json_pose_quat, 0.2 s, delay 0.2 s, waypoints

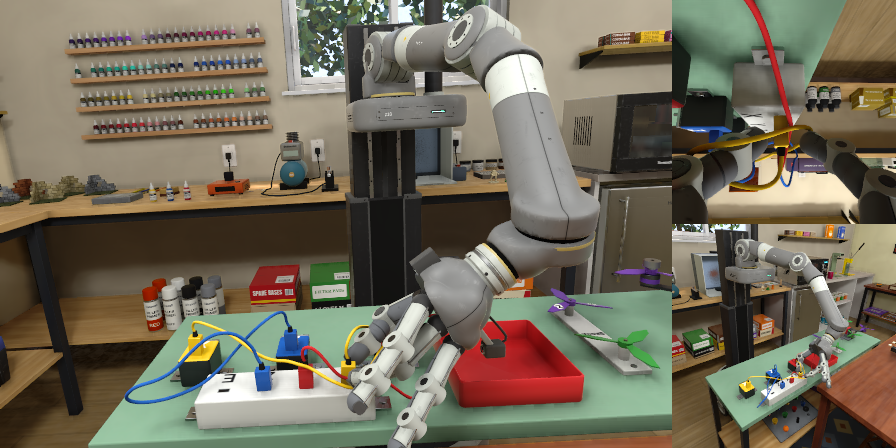R 732 -201 71, -4 -82 -57, 100 -8 4, 27, tips 0 -26 176, 30 123 159, 0 24 177, -30 120 160. Base. Camera 1178 -262 354, -97 8 -23, 10 99 -6
{"arm": {"position": [0.732, -0.201, 0.071], "rotation": [0.328, 0.658, 0.594, -0.326], "gripper": 0.027, "thumb": [0.000, -0.026, 0.176], "index": [0.030, 0.123, 0.159], "middle": [0.000, 0.024, 0.177], "ring": [-0.030, 0.120, 0.160]}, "base": [0.000, 0.000, 0.000]}

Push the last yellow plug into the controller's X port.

{"arm": {"position": [0.730, -0.205, 0.075], "rotation": [0.328, 0.658, 0.594, -0.327], "gripper": 0.029, "thumb": [0.000, -0.025, 0.175], "index": [0.030, 0.124, 0.157], "middle": [0.000, 0.021, 0.177], "ring": [-0.030, 0.122, 0.159]}, "base": [0.001, 0.000, 0.000]}
